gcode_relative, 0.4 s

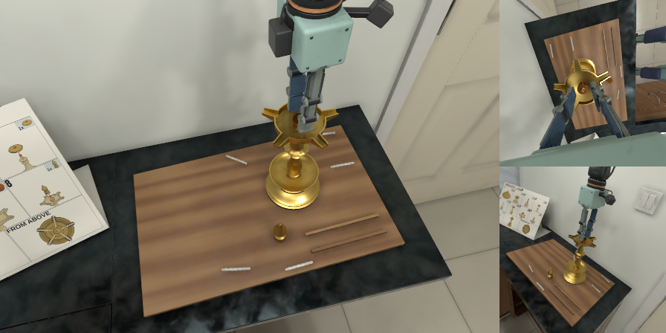R 563 4 255, 1 0 -100, -99 -14 -1, 36. Base. Camera 206 119 657, 55 -4 -83, -14 -99 -5

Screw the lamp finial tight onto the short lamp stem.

G91 G1 X-53.8 Y23.2 Z34.7 A0.0 B0.0 C0.0 S43.9
